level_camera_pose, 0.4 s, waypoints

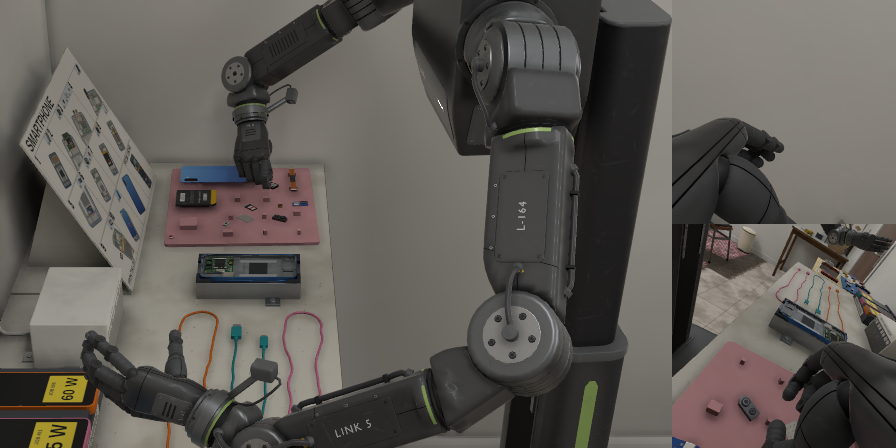R -93 908 1803, 22 97 -5, -4 -4 -100, 11, tips 14 22 91, 14 55 92, 5 37 62, -8 34 56, -18 33 50. L -204 721 1040, -43 -17 89, 86 23 46, 81, tips 13 10 103, 18 -89 104, 3 -89 105, -11 -90 102, -24 -88 86. Base. Camera 971, 1 48 88, 100 -3 0
R477727701522597495496496400011t500500500i500500500m500500500r500500500l500500500 L449680510457483589586523546081t500500500i500500500m500500500r500500500l500500500 B500500500

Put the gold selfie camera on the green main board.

R479735708524597495496496400009t501501500i500498499m499500500r500500499
